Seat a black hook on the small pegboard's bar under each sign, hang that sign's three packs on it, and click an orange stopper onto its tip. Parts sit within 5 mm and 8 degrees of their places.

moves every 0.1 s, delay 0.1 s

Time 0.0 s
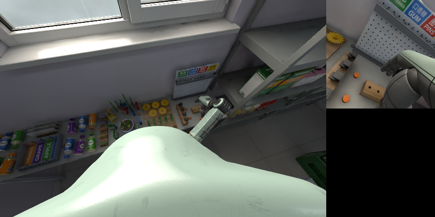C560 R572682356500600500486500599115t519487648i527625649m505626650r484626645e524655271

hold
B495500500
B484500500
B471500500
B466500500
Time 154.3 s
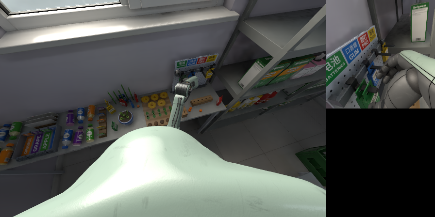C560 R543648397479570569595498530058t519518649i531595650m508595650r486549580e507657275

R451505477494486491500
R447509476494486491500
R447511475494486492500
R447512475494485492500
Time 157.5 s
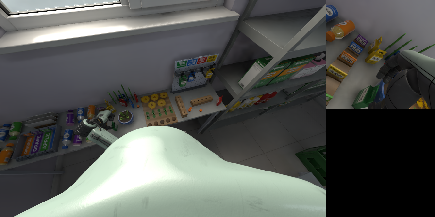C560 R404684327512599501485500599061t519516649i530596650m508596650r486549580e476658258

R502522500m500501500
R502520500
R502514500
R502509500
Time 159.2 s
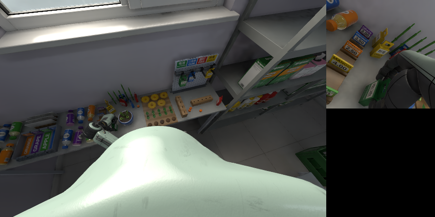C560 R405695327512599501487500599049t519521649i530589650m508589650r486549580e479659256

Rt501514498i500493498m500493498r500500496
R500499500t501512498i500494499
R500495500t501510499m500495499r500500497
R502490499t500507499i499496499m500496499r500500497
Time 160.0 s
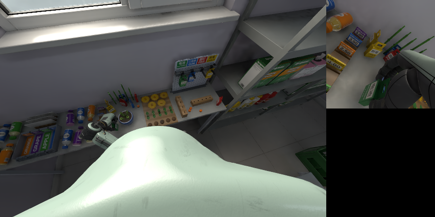C560 R411687324513599503488498599046t519523649i531588650m508587650r486549572e481660255

R549478491501505498500t501502500r500500502
R550479499501507499500r500500503
R551481510500509499500r500499503
R552483519499510500500t500502499i499499500m501500500r500499503
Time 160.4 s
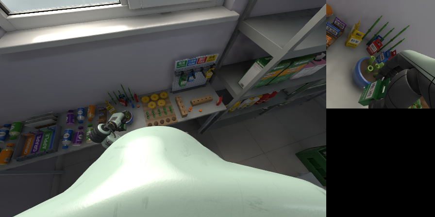C560 R432677322514599504497496600047t520522649i531588650m508587650r486550574e492661249

R553484524499512500500
R554485526499513501500i500499500r500500502
R556485525500513501500m499500500
R557485522500513501500t500503500i500498500m499499500
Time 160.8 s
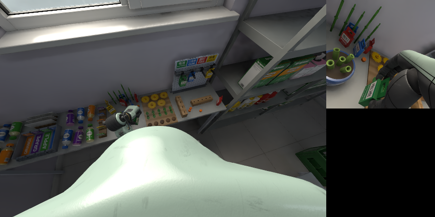C560 R455670331512599500514499599047t520522648i531588650m509588650r486549577e496662248

R558485520500513500500t500504500r500500499
R557486520501514500500m500498500
R555488524501515500500t500503500
R553491529500515500500t500502500
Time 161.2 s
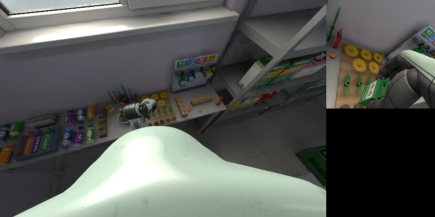C560 R480664340509600498534499594046t520523649i531588650m508587650r486549576e496662250

R551494534499515499500m500499500
R549495537499516498500t500502500
R549496540499517498500r500500501
R549496540499517498500t500502500
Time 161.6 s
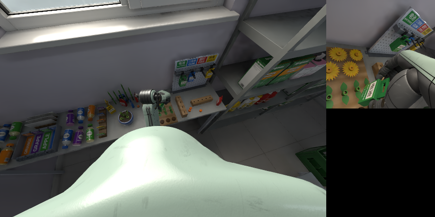C560 R502661354508599493555501584046t519522649i531588650m508587650r486549576e495660264

R551494538500517498500m500500499
R552493537500517499500r500500501
R552493536500517499500
R550493537500518499500
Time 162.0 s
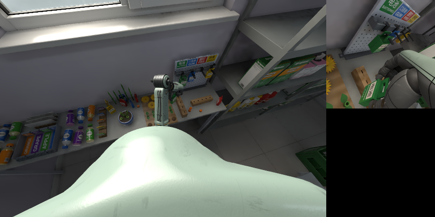C560 R524659371506599489574503567047t519522649i531588650m508587650r486549577e499655283

R541494539500520499500r500500501
R532494541501522498500
R525495537502521498500
R521495531502518498500
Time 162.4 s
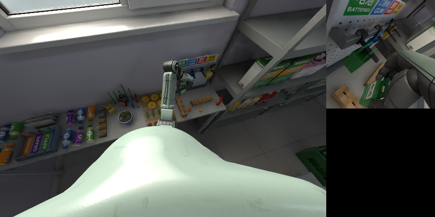C560 R540657387503599487591502541047t519522649i531588650m508587649r486549578e504644302

R514495520501512498500
R506497508501505499500
hold
hold
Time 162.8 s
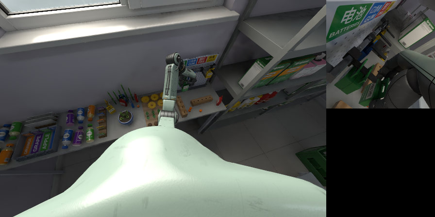C560 R545656394503599488596501527047t519522649i531588650m508587649r486549578e506636312

R499499501
R500500503501501500500
R500500505501502500500
R499500508501504501500
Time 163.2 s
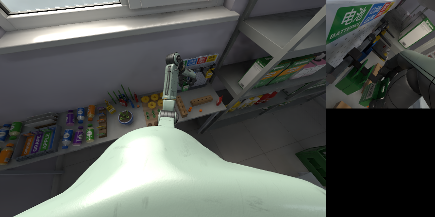C560 R545656395503599489596500526047t519522649i531588650m508587649r486549578e506636312

R497499511501506501500
R496499514501505501500
R495499516501503500500
R496499514
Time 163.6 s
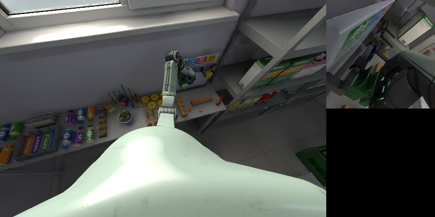C560 R544656400501599490598501520047t519522649i531588650m508587649r486549578e506632316

R497500509
hold
hold
R500500500
